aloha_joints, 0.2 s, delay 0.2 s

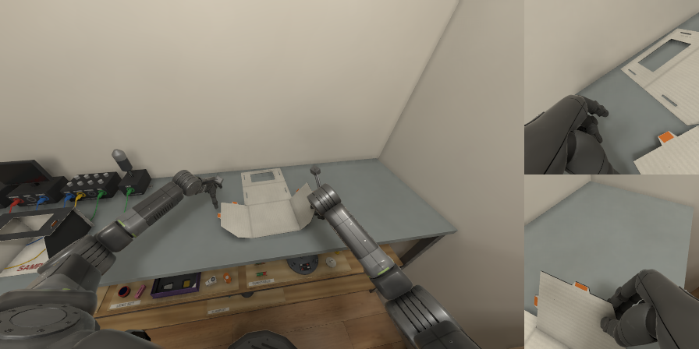R joints 43 10 -48 86 5 -92 115, 571 -54 914, 32 41 -85, 50 -84 -21, 0, tips 16 41 124, 21 54 126, 4 51 125, -13 47 121, -28 49 109. L joints 29 49 -30 89 39 -55 43, 548 364 883, 10 -19 -98, -96 -28 -4, 72, tips 15 12 123, 15 -105 124, 6 -44 74, -10 -40 66, -21 -39 59. Torso joints 363. Base. Camera 76 25 1466, 74 21 -64, 27 -96 0
[0.500, 0.862, -0.529, 1.558, 0.682, -0.968, 0.749, 0.74, 0.015, 0.012, 0.123, 0.015, -0.105, 0.124, 0.006, -0.044, 0.074, -0.010, -0.040, 0.066, -0.021, -0.039, 0.059, 0.748, 0.173, -0.830, 1.509, 0.093, -1.604, 2.002, 0.00, 0.016, 0.041, 0.124, 0.021, 0.054, 0.126, 0.004, 0.051, 0.125, -0.013, 0.047, 0.121, -0.028, 0.049, 0.109, 0.363, 0.000, 0.000, 0.000]

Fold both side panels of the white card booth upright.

[0.501, 0.863, -0.529, 1.558, 0.682, -0.969, 0.750, 0.74, 0.016, 0.011, 0.123, 0.015, -0.105, 0.124, 0.006, -0.043, 0.074, -0.010, -0.041, 0.065, -0.021, -0.039, 0.059, 0.793, 0.093, -1.023, 1.471, -0.133, -1.723, 2.049, 0.00, 0.015, 0.055, 0.119, 0.020, 0.042, 0.121, 0.004, 0.047, 0.123, -0.012, 0.045, 0.120, -0.028, 0.050, 0.109, 0.363, 0.000, 0.000, 0.000]
